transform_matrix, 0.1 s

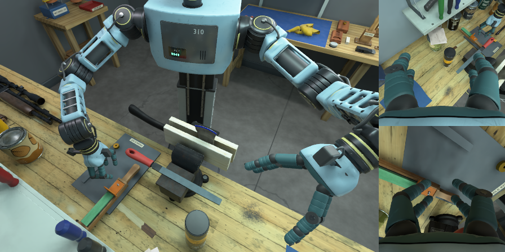R 505 -225 84, 2 11 -99, -99 -14 -4, 38, tips 19 -27 131, 19 27 131, -19 27 131, -19 -27 131. L 623 263 388, 36 -65 -67, -87 -49 0, 112, tips 19 66 131, 19 -66 131, -19 -66 131, -19 66 131. Base. Camera 782 142 753, -62 -13 -77, -20 98 0
right matrix: 0.139 -0.990 0.020 0.505 -0.984 -0.136 0.114 -0.225 -0.110 -0.036 -0.993 0.084; gripper: 0.038; thumb: 0.019 -0.027 0.131; index: 0.019 0.027 0.131; middle: -0.019 0.027 0.131; ring: -0.019 -0.027 0.131
left matrix: 0.332 -0.870 0.364 0.623 -0.581 -0.492 -0.648 0.263 0.743 0.004 -0.669 0.388; gripper: 0.112; thumb: 0.019 0.066 0.131; index: 0.019 -0.066 0.131; middle: -0.019 -0.066 0.131; ring: -0.019 0.066 0.131
base: 0.000 0.000 0.000

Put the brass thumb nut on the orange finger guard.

right matrix: 0.461 -0.887 -0.003 0.453 -0.884 -0.460 0.083 -0.245 -0.075 -0.036 -0.997 0.083
left matrix: 0.331 -0.870 0.365 0.623 -0.581 -0.493 -0.648 0.263 0.744 0.003 -0.669 0.388
